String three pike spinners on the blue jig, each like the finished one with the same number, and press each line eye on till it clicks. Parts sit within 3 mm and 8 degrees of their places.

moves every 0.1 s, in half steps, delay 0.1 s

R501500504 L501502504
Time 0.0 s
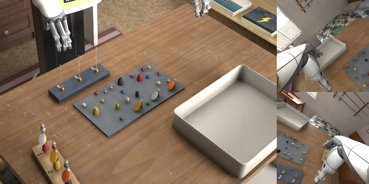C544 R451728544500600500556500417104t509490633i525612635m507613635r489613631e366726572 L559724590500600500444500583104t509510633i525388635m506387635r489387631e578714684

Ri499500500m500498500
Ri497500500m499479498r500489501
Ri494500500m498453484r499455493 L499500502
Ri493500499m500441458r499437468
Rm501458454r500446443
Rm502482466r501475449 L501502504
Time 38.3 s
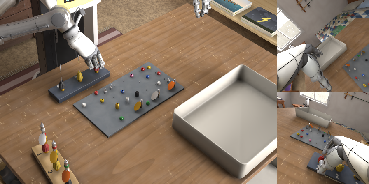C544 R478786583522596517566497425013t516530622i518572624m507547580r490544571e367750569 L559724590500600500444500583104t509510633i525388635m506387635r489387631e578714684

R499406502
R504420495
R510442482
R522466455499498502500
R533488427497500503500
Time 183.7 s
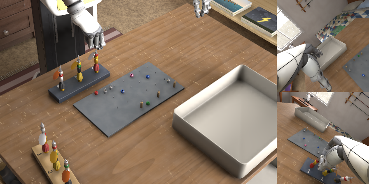C544 R478768582507600503567497426002t518538622i519564624m507547574r489545565e373707576 L559724590500600500444500583104t509510633i525388635m506387635r489387631e578714684

Rt499503499
R499508502t499503499
R499518504t499503499
R499522504t499503499
R499518502t499503499
R499512502t499503499
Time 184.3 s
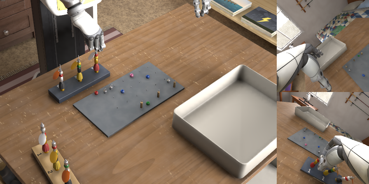C544 R478771582507600503567497426002t518538622i519564624m507547574r489545565e374708575 L559724590500600500444500583104t509510633i525388635m506387635r489387631e578714684

Rt499503499
Rt499503499
Rt499503499
Rt499503499
Rt499501499i500498499
Rt500499500i500501500
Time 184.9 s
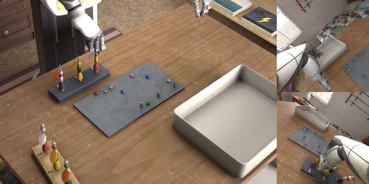C544 R478772582507600503567497426002t518538622i519564624m507547574r489545565e374708575 L559724590500600500444500583104t509510633i525388635m506387635r489387631e578714684

hold
Rt500499500i500501500
Rt500499500i500501500
Rt500498500i500502500
Rt499495500i499505500m500500501r500500501
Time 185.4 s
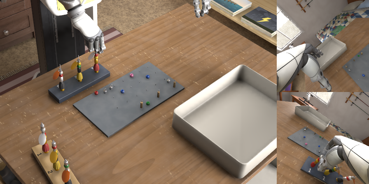C544 R478772582507600503567497426005t517536622i518566624m507547574r489545565e374708575 L559724590500600500444500583104t509510633i525388635m506387635r489387631e578714684

Rt499494500m500500503r500499503
Rm500500505r500499504
Rr500499504
R499496502r500500503
R499488502m500500502r500500502
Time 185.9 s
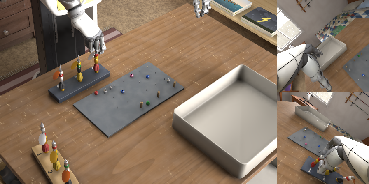C544 R478772582507600503567497426013t516530622i518571624m507547578r489544570e374708575 L559724590500600500444500583104t509510633i525388635m506387635r489387631e578714684

R499478496499502502500
R501470485499506502500
R502474469499516502500
R503486454498528506500
R502502450497534508500
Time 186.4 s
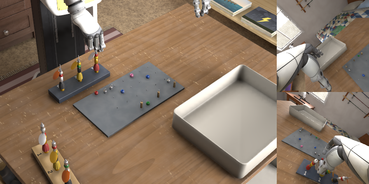C544 R478766577506600502561498420013t516530622i518572624m507547580r489544571e374707576 L559724590500600500444500583104t509510633i525388635m506387635r489387631e578714684

R503512453496536507500
R502518456496536505500e546492495
R502522463498536506500e546490495
R502526469497536508500
R501530471496534507500
